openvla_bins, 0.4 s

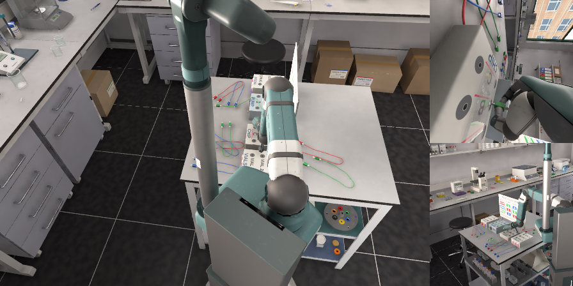R 258 -94 1529, 57 -4 82, -66 -61 43, 2, tips 20 34 106, 18 56 109, 6 46 62. Base. Camera 1173, -5 -65 -76

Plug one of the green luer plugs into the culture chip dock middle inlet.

133 121 129 128 128 129 0 127 120 134 126 134 132 128 128 127 128 128 128
